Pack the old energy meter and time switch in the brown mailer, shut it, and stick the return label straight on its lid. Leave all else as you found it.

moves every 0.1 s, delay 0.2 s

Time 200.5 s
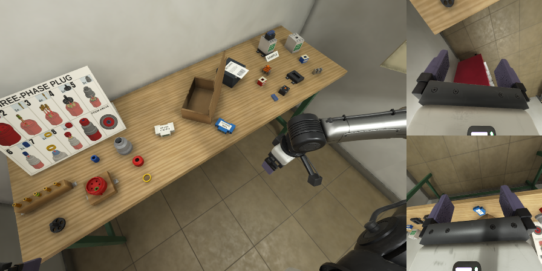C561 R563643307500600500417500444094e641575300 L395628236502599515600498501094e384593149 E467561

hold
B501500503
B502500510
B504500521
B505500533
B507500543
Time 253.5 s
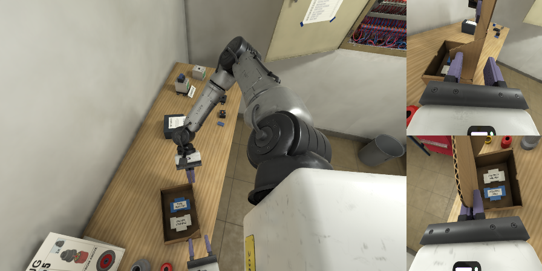C558 R485677309517563424402500478003e524590378 L490684266479503598598500521044e502656141 E415557

L498498521
L501498518
L505499513
L507499508
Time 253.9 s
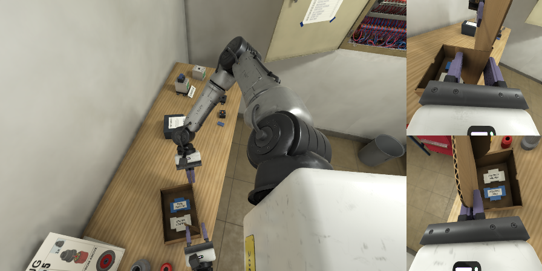C558 R485677309517563424402500478003e524590378 L490683273478503598598500522039e504659149 E415557

hold
L503500501
L501500500
L501500500500500500472
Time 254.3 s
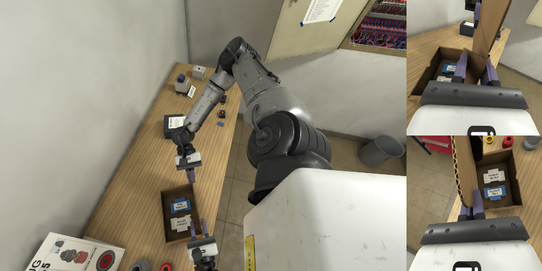C558 R485677309518563424403500477003e524591378 L491683275478503598598500522028e506660151 E415557

hold
hold
hold
hold
hold
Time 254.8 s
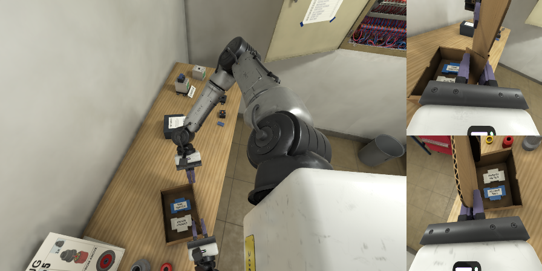C558 R485677309517563424402500478003e524591378 L492683275478503598598500522012e506660151 E415557

R500500500500500500512
L500500500500501500500
hold
R500500500500499500500 L500500500
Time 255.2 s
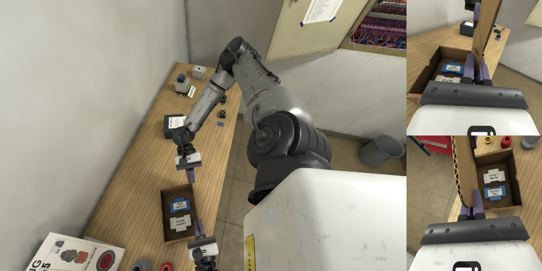C558 R485677308516563424402500479003e524591378 L492683275478503597598500522006e506660151 E415557

hold
hold
hold
hold
R500499502500500500529
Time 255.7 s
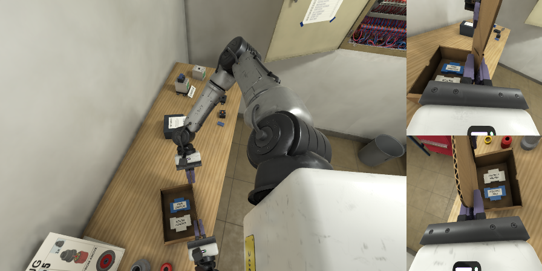C558 R485677308517563424402500479015e524591378 L492683275478503598598500522006e506660151 E415557

R498492511
R496484521
R494478528
R497478530499500500500
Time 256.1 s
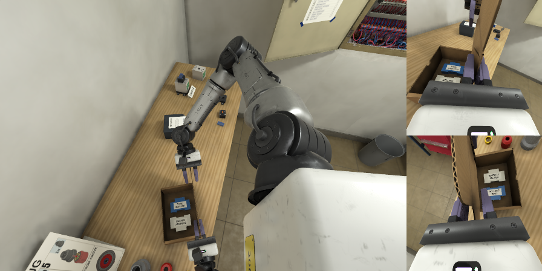C558 R484675311517563424402500479037e526587379 L492683275479503598598500521006e505660151 E415557

R510487529495500499500
R523499527491500498500
R527513523488500497500
R521523519487500497500
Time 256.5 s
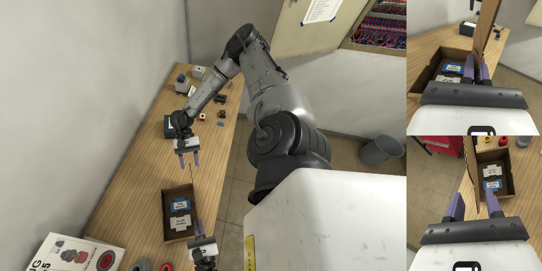C558 R486668324517559421402500479044e531581380 L491683275479503598598500521006e505660151 E415557

R508531511488499498500e484528495
R497534505491499498500
R486527497495500499500
R483518491
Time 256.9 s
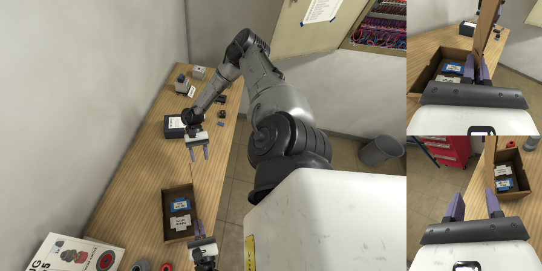C558 R492680331520543412402500478044e526591379 L492683275479503598598500521006e505660151 E415557

R479508489
R477502487
R480500482
R485500478
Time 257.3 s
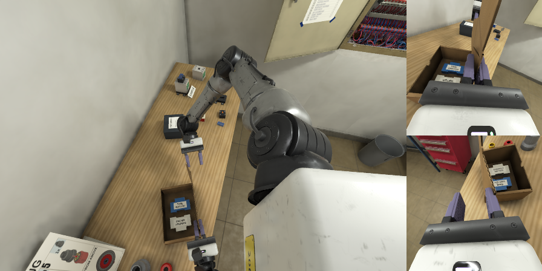C558 R485684327520541411402500478043e521598376 L491683275478503597598500522006e506660151 E415557

R492500474
R496500473
R501500473
R504499475500500500485
